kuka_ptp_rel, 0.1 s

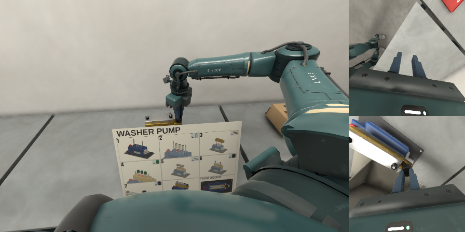R joints 93 55 -103 102 -90 80 -153, 457 -267 177, -1 0 -100, 36 -93 0, 14. L joints 120 62 -122 94 -77 84 -62, 468 372 270, 0 1 -100, 100 0 0, 28. Torso joints 479. Base. Head -30 45. Camera 100 -40 589, 61 -35 -71, -50 -87 0

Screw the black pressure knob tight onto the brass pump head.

R: PTP_REL {A1 -0.44, A2 -0.19, A3 -0.04, A4 -0.55, A5 0.04, A6 -0.30, A7 1.24}
L: PTP_REL {A1 -0.07, A2 -0.13, A3 0.00, A4 -0.14, A5 0.04, A6 -0.02, A7 -0.02}
